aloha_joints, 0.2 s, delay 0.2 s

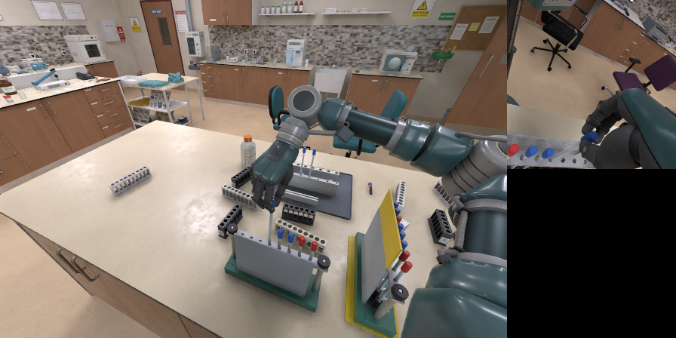R joints 118 73 -107 103 139 -89 -74, 400 -247 320, -6 5 -100, -28 96 6, 4, tips 16 40 123, 22 61 125, 4 57 121, -10 40 66, -21 39 59. Torso joints 896. Base. Head -29 35. Camera 130 -48 654, 71 -39 -58, -48 -88 0
[2.052, 1.275, -1.873, 1.800, 2.432, -1.554, -1.286, 0.04, 0.016, 0.040, 0.123, 0.022, 0.061, 0.125, 0.004, 0.057, 0.121, -0.010, 0.040, 0.066, -0.021, 0.039, 0.059, 0.896, 0.000, 0.000, 0.000, -0.499, 0.619]

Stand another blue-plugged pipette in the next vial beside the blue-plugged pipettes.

[1.913, 1.304, -1.904, 1.845, 2.347, -1.424, -1.370, 0.00, 0.017, 0.050, 0.120, 0.021, 0.055, 0.123, 0.004, 0.054, 0.120, -0.010, 0.040, 0.066, -0.021, 0.039, 0.059, 0.896, 0.000, 0.000, 0.000, -0.497, 0.617]
